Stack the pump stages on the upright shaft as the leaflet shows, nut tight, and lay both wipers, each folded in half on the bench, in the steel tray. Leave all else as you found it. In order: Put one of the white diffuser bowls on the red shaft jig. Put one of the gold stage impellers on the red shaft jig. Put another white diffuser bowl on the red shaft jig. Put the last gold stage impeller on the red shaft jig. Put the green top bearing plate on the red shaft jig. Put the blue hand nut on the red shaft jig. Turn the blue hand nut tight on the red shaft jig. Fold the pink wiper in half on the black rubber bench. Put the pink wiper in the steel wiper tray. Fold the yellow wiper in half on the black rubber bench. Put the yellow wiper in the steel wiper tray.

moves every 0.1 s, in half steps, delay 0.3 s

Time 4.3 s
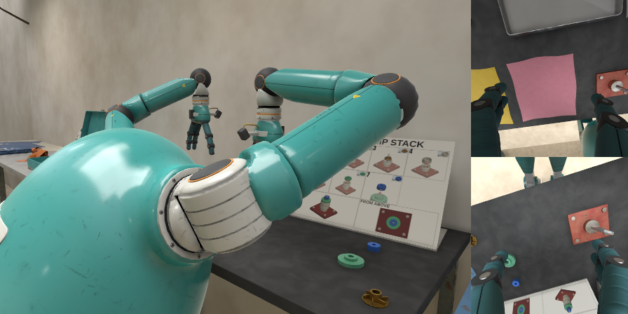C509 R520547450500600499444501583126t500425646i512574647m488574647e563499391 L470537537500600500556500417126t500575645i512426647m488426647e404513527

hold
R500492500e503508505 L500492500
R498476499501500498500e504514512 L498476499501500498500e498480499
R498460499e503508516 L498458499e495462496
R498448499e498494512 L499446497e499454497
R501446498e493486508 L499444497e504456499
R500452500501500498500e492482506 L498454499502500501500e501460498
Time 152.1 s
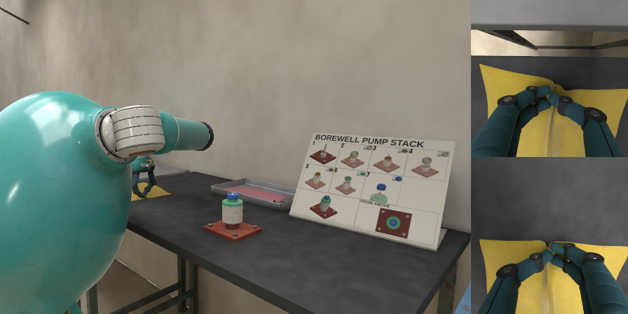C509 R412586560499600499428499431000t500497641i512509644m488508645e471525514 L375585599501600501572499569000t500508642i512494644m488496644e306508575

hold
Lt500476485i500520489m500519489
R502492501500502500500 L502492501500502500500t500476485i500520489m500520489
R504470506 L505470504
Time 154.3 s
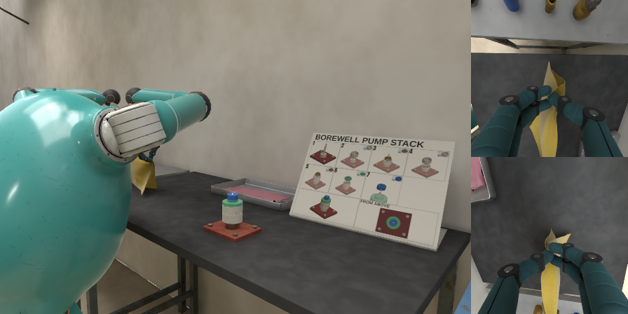C509 R421550569521596520431529434000t500498641i512507644m488507645e469500514 L385548607521596520569471566000t500507642i512495644m488497644e303498570

R451546457499500502500 L452544455498500499500
R447546451494500504500 L445544448494500504500
R448550452491500508500 L449550450491500508500
R454556455487500513500 L454554455487500513500
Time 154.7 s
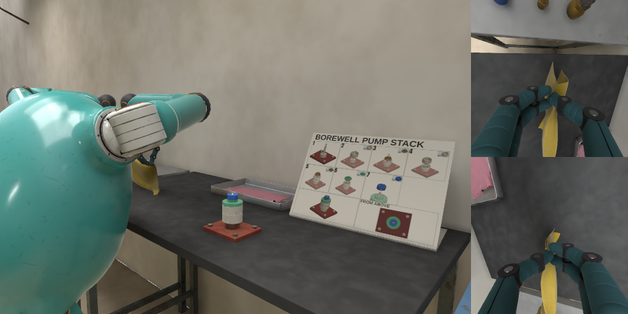C509 R414560563522595522432531434000t500498641i512507644m488507645e468504515 L378558601522595521568469566000t500507642i512495644m488497644e296494564

R457558459486500517500 L455556458487500515500
R459556464486500517500 L458556461487500515500
R461554464485500514500e493538502 L461554464484500516500
R469548471485500514500 L470548469485500514500
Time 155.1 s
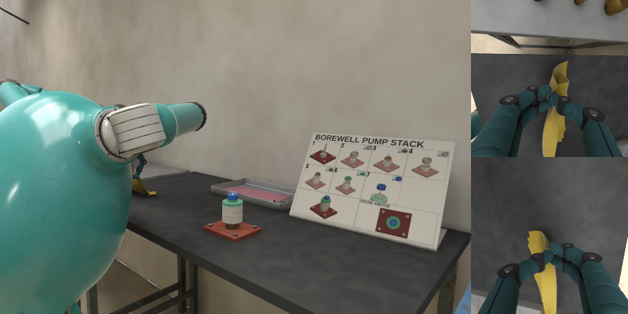C509 R406570554515598514429521432000t500498641i512507644m488507645e466513516 L369568592515598515570479568000t500507642i512495644m488497644e293491558

R476544477487500513500 L475544475487500513500
R481538481490500511500 L479536481489500513500i500520489
R484530484490500511500 L483530486490500511500
R490518491 L490518491
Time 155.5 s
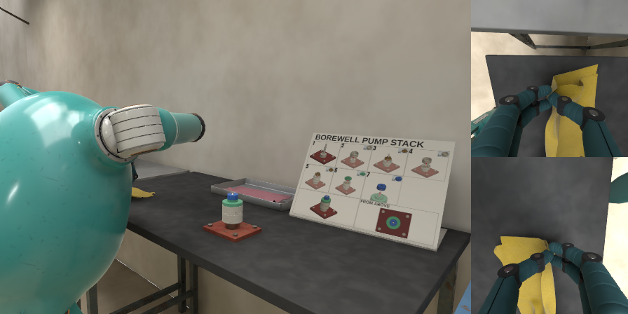C509 R398581548505600504428507431000t500498641i512507644m488507645e464521517 L362579585505600504572493569000t500507642i512495644m488497644e293493560

hold
L500500500
hold
hold
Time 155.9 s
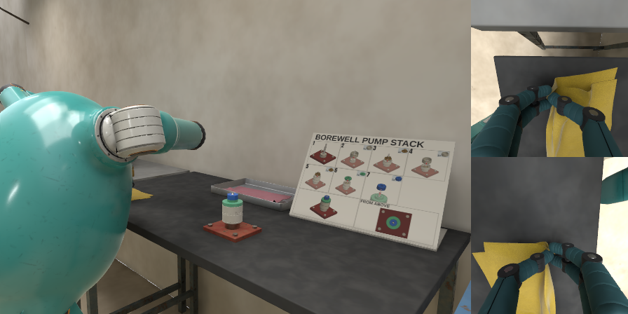C509 R396585545500600500428500431000t500498641i512507644m488507645e465525516 L359583583500600500572500569000t500507642i512495644m488497644e294495562

L500500500
hold
Rt500518489i500486493m500481490 Lt500481488i500516491m500515491
R500498500t500500498i500500499m500498497 L500498500t500497497i500500498m500498498
R500492500t500480503i500516502m500515500 L500492500t500516503i500482502m500481502
R500486500t500474504i500521503m500520501 L500486500t500522504i500478503m500476503
R500478500t500474504i500521503m500521502 L500478500t500523504i500478503m500477503
R500472500t500487502i500511501m500511501 L500472500t500512501i500488501m500488501
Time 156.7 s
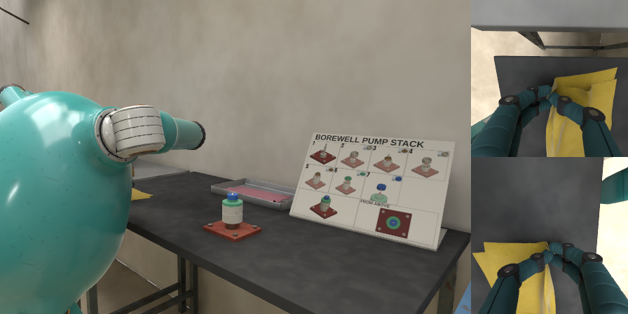C509 R396584545500600500428500431000t500494641i512510644m488509644e465525516 L359582583500600500572500569000t500509642i512492644m488493644e294495562

R500470500t500496500i500503500 L500470500t500504500i500496500
R500472500 L500474500
R500482500t500501500 L500482500t500499500
hold
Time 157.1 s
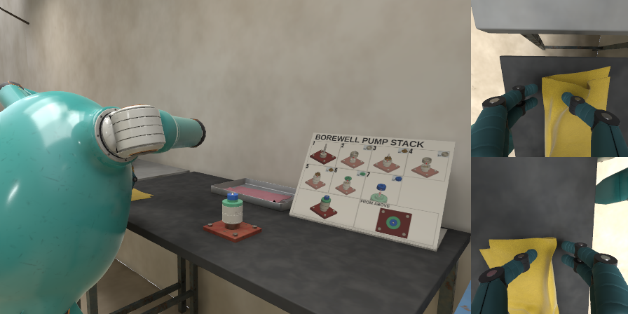C509 R396579545500600500428500431041t500470645i512528647m488528646e465522516 L359578583500600500572500569040t500530645i512472647m488472646e293492560

hold
R500504500 L500504500
R496520501500496500500 L492520498500498500500
R493538502500494500500 L487536496500494500500
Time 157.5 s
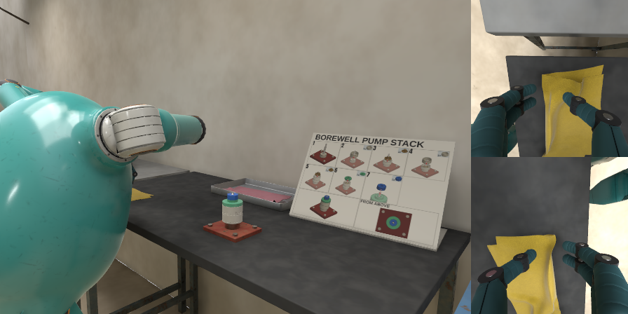C509 R396576545500600500428500431040t500471645i512528646m488528646e465520517 L359575583500600500572500569040t500529645i512472647m488472646e293491559

R496544501500496500500 L487542496
R498538499500498500500 L492540498500498500500
R498528499 L498530499
R500520500 L500520500
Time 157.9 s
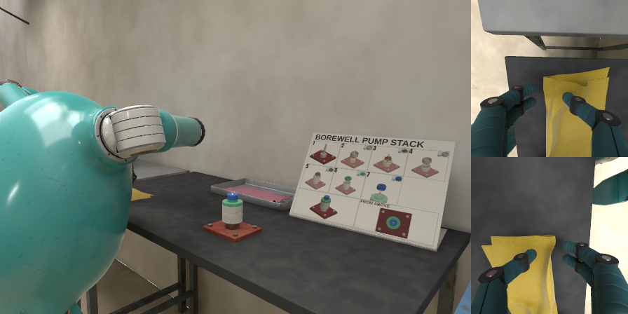C509 R395582545500600500430500429039t500471645i512528646m488528646e464524516 L358580583500600500570500571040t500529645i512472647m488472646e293492559

R500510500
Lt500501501
hold
Lt500502501
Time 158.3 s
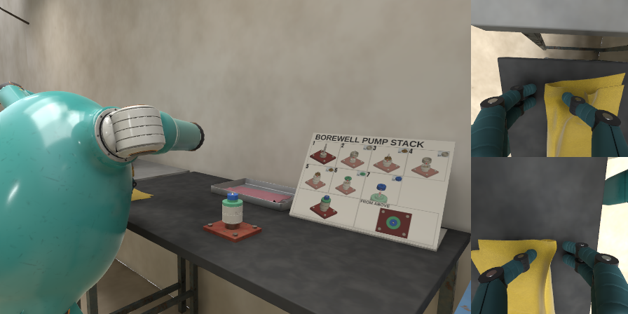C509 R395586545500600500430500428039t500472645i512528646m488528646e464526516 L357585583500600501570499572039t500528645i512472647m488472646e294494561

Rt500503500i500496500m500496500 Lt500497501i500504500m500504500
R504506506t500511500i500489500m500489500 L498504499497498501500t500489500i500512500m500511500
R508502509497498501500m500489500 L498502499i500512500m500511500
R509502511t500497500i500488500m500489500 Lt500501500i500512500m500512500
R504504506t500506499i500496499m500495499 Lt500495499i500503499m500503499
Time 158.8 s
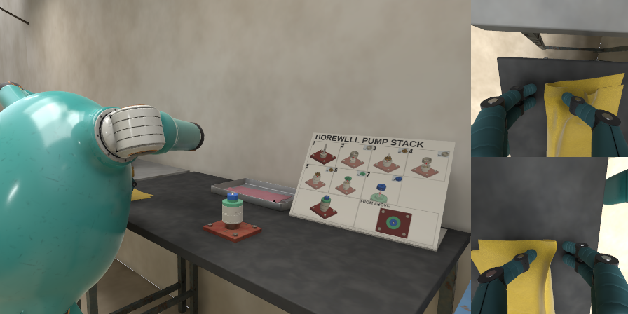C509 R395586546500600501430501428034t500473645i512526647m488524646e464526516 L357585583501600501569499572034t500526646i512476647m488475646e293493560

R503504505t500519493i500487495m500487495 Lt500483494i500510496m500510496
R504502506t500531486i500480490m500479490 Lt500470487i500518491m500518492
R503502503t500530484i500478489m500478489 Lt500468483i500523489m500522490
R503500503500502500500t500519489i500483492m500483492 L500500500499502502500t500478488m500518492
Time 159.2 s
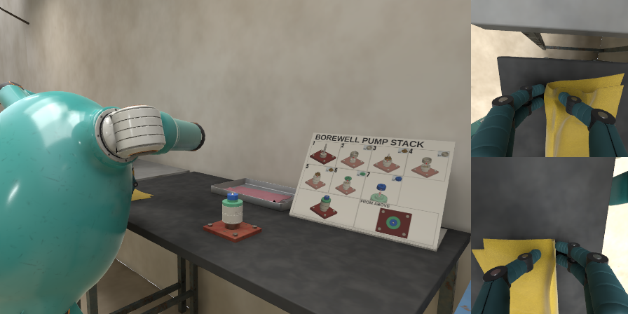C509 R397586547500600500431500428013t500483643i512514645m488513645e464526516 L357585582501600500569499572015t500518644i512486646m488485645e293494560

Rt500516492i500485494m500486494 Lt500482490i500515494m500514494
Rt500514493i500486495m500487495 Lt500485493i500513495m500511496
Rt500512494i500487495m500488495 Lt500488494i500511496m500509497
Rt500511495i500488496m500489496 Lt500490496i500509497m500507498
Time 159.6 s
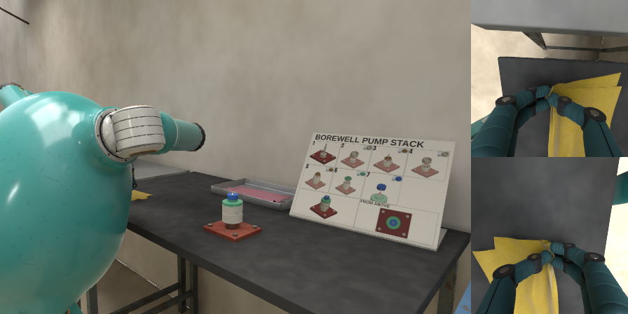C509 R397586548500600500430500428000t500495640i512508643m488507643e465526516 L357585582500600500570500572000t500506641i512493643m488494643e294494561

Rt500508497i500491497m500492497 Lt500493498i500507498m500505499
Rt500511495i500489495m500490496 Lt500491496i500508497m500507498
R500502500500498500500t500521488i500481490m500482491 L500502500500498500500t500481489i500517492m500515493
Rt500522486i500479489m500480490 Lt500476485i500521489m500520490
Rt500522486 Lt500476484
Ri500478489m500480489 Lt500476484i500522488
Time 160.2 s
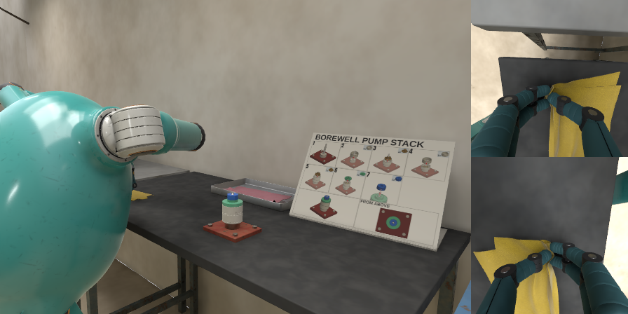C509 R397586548500600500431500428000t500495641i512508644m488507644e465526516 L357585582500600500569500572000t500506642i512493645m488494644e294494561

Rt500522485m500480489 L498504499t500476484
R502500501 L500502500
R502490501 L501490503
R500476500500502500500 L505476504500502500500
R497460501 L508462507
R497454501m500480489e497468503 L510452508t500476484m500516491
